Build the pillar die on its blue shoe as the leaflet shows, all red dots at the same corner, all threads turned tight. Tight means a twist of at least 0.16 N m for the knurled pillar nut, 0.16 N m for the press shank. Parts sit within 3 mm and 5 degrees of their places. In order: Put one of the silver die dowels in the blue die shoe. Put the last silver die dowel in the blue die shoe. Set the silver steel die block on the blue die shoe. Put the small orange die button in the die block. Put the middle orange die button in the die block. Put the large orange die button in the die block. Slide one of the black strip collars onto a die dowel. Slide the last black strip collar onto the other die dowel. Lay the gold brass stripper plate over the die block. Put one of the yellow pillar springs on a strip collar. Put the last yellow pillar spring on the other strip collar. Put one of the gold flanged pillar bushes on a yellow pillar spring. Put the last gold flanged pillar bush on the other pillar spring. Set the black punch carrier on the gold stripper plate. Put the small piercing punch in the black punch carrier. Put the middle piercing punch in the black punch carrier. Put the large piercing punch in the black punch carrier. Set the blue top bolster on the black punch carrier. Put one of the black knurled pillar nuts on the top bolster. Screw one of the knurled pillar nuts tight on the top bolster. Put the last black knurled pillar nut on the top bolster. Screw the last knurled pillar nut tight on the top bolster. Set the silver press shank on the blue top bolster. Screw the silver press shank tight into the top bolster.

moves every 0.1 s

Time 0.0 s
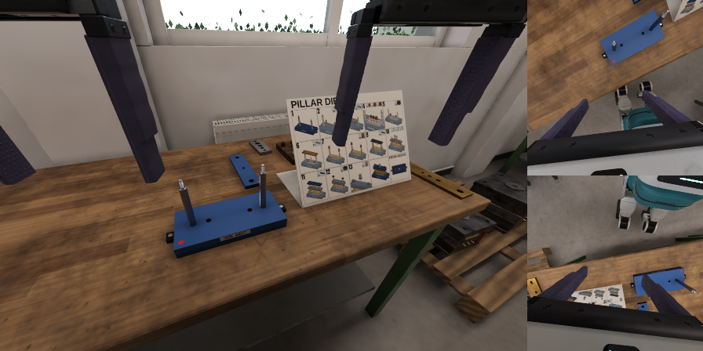C533 R542527313500600500400500497128e591479259 L453528292500600500600500503128e396482248

hold
R500498500 L500498500
R500493500e500493500 L500493500e500493500
R500487500e500486500 L500487500e500486500
R500481500e500481500 L500481500e500481500
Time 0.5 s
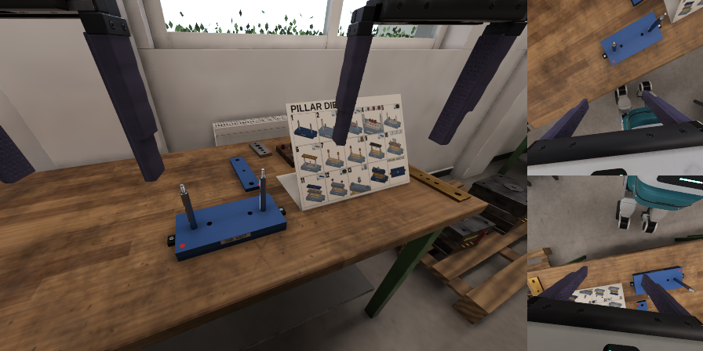C533 R542527313500600500400500497128e591480259 L453528292500600500600500503128e397483248

R500477500e499479500 L500477500e501479500
R500475500e499478500 L500475500e501478500
R500476500e499479500 L500476500e501478500
R500479500e500480500 L500478500e500479500
R500480500e500480500 L500480500e500480500
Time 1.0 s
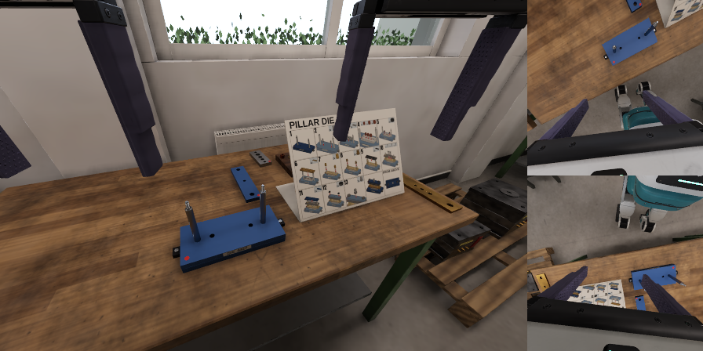C533 R542525313500600500400500497128e590480259 L453526292500600500600500503128e397483248

R500481500e500480500 L500481500e499480500
R500479500e500479500 L500480500e500480500
R500479500e500479500 L500479500e500479500
R500480500e500479500 L500480500e500479500
R500481500e500480500 L500480500e500479500
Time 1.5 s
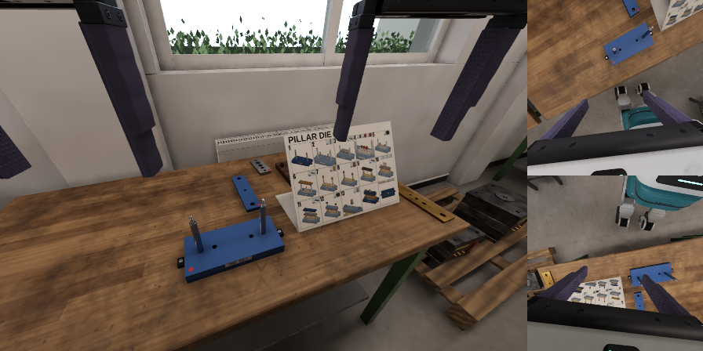C533 R542526313500600500400500497128e590479259 L453526292500600500600500503128e397483248

R500481500e501480500 L500481500e500480500
R500480500e500480500 L500480500e500480500
R500480500e500480500 L500480500e500480500
R500484500e501481500 L500484500e499481500
R500490500e502485500 L500491500e498485500
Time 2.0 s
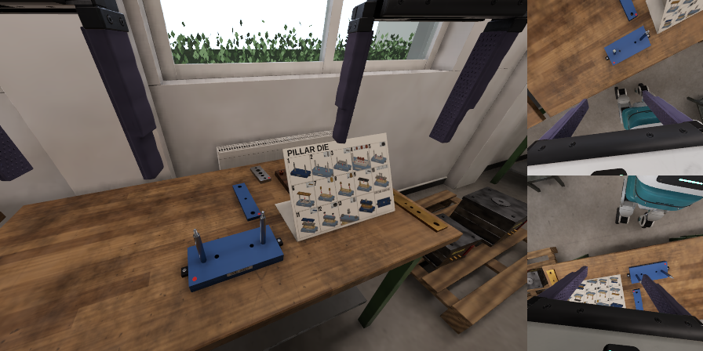C533 R542527313500600500400500497128e591479259 L453527292500600500600500503128e397483248

L500497500e499494501
hold
hold
hold
hold
L500499500 B500500499
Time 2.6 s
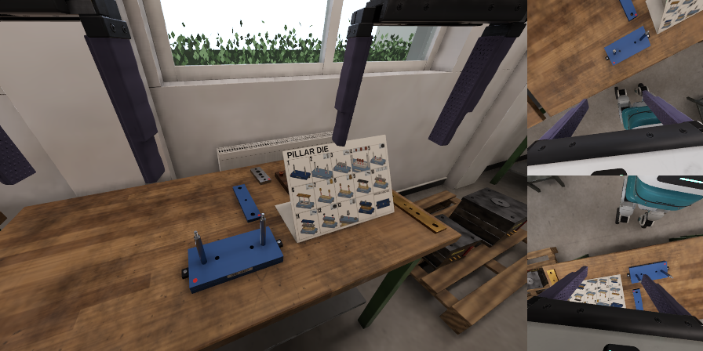C533 R542527313500600500400500497128e591479259 L453528292500600500600500503128e396482248

B500500493
R500500500 B500500483
B500500472
L501500500 B500500462
R501500500 L501500500 B500500453
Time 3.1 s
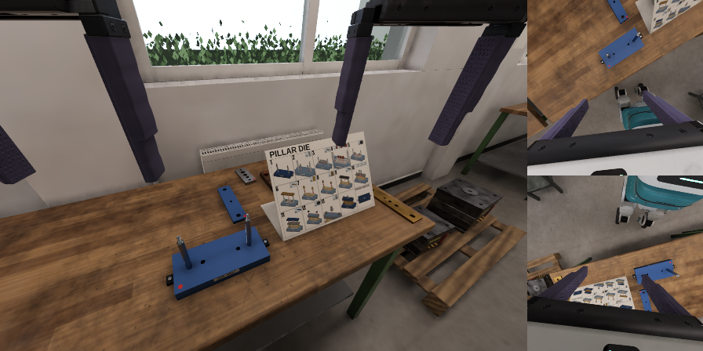C533 R542527313500600500400500497128e591479259 L453528292500600500600500503128e397482248

L501500500 B500500444
R501500499 B500500437
B500500431
R501500500 B500500427
B500500423
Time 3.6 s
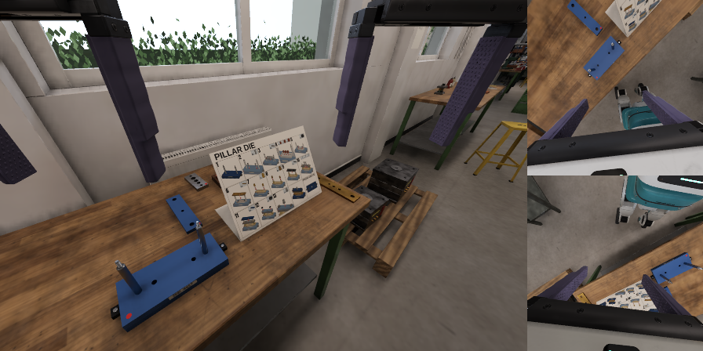C533 R543527313500600500400500497128e590479262 L454528292500600500600500503128e396482245

B500500421
L501500500 B500500421
B500500422
B500500425
B500500429
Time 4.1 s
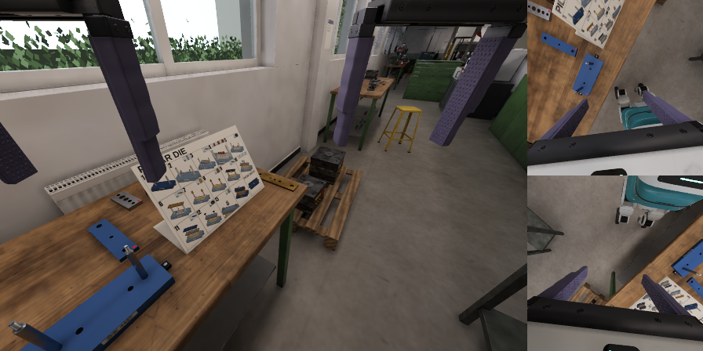C533 R543527313500600500400500497128e590479262 L454528293500600500600500503128e396482246

B500500434
B500500441
L499500500 B500500449
B500500458
R499499500 B500500467
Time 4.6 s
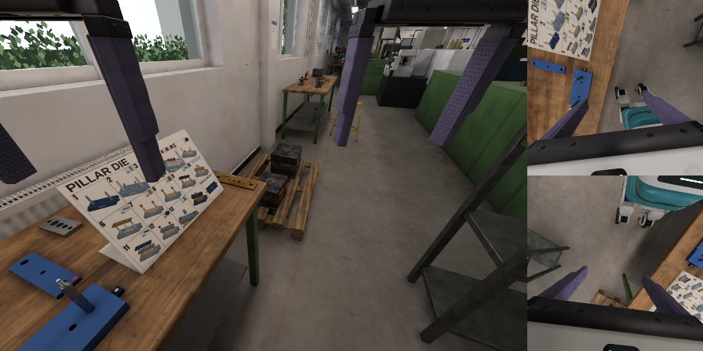C533 R543527313500600500400500497128e591479259 L454528293500600500600500503128e397482249

B500500477
R499500500 B500500488
L499500499 B503500497
R499500500 B510500500
L499500501 B522500500
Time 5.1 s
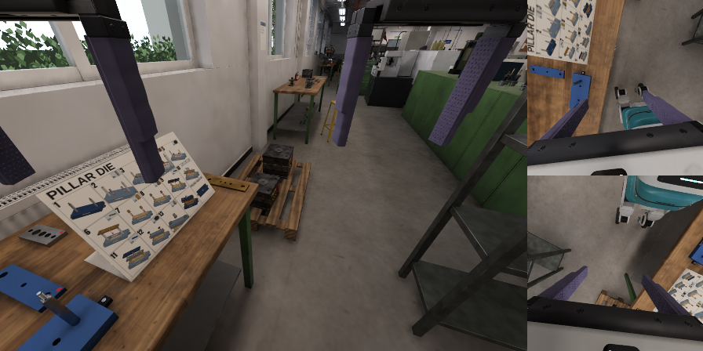C532 R542527313500600500400500497128e591479259 L454528292500600500600500503128e397482248

R500501503 B534500500
B544500500
B551500499
B558500499
B562500500
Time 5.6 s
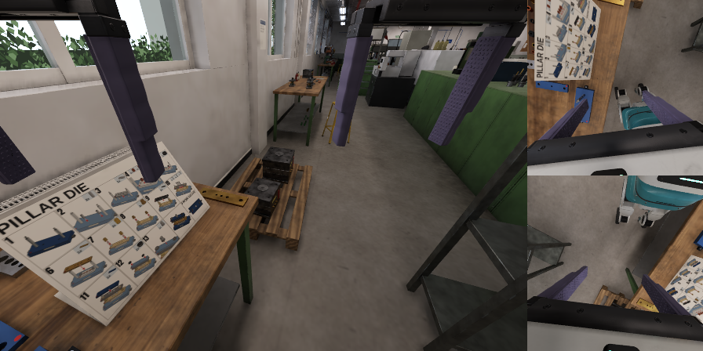C533 R542527313500600500400500497128e591479256 L453528292500600500600500503128e396482245

B565500500
B565500499
B563500499
B558500500
B553500500
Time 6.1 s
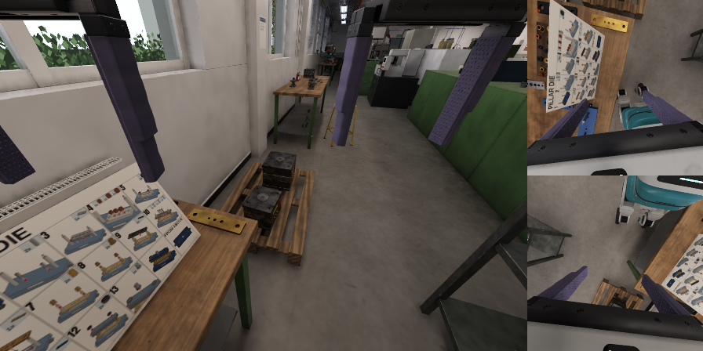C533 R542527313500600500400500497128e591479256 L453528292500600500600500503128e396482245

B545500500
B536500499
B525500499
B514500500
B504500502
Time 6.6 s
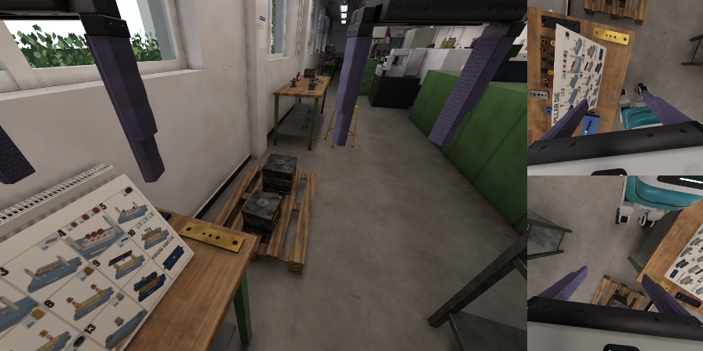C533 R542527313500600499400500497128e591479259 L453528292500600500600500503128e396482248

B499500505
B499500510
B500500516
B501500522
B501500528
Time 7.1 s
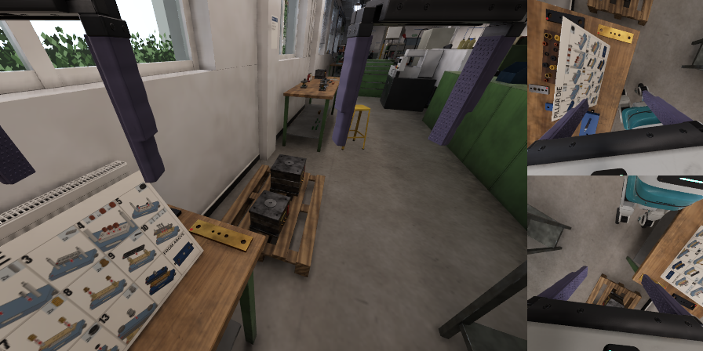C533 R542527313500600500400500497128e591479258 L453528292500600500600500503128e397482249

R499500500 B500500533
B500500538
B500500543
L499500500 B500500548
B500500553
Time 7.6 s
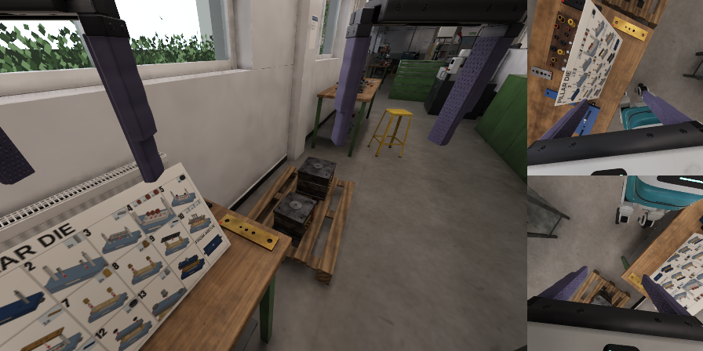C533 R542527313500600500400500497128e591479259 L453528292500600500600500503128e396482248

B500500558
B500500562
R499500500 B500500565
B500500569
B500500573
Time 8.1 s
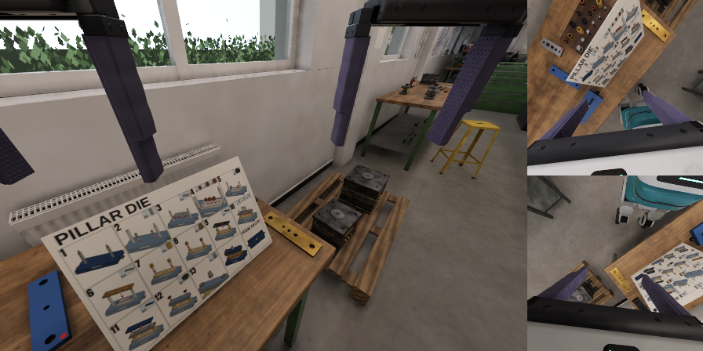C533 R542527313500600500400500497128e591479260 L453528292500600500600500503128e396482248

B500500575
B500500577
B500500580
B500500582
B500500584
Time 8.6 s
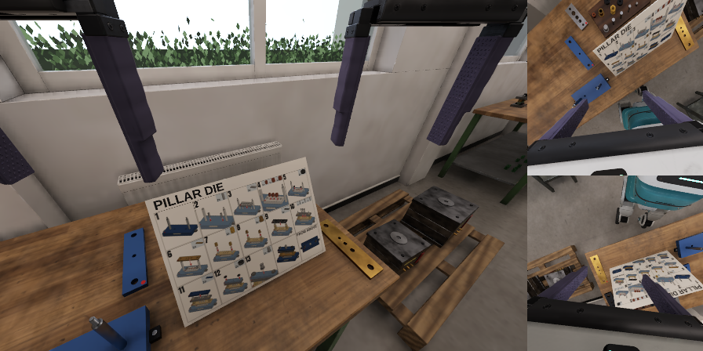C533 R542527313500600500400500497128e591479260 L453528292500600500600500503128e396482248

B500500584
L500500499 B500500585
B500500585
B500500585
B500500585
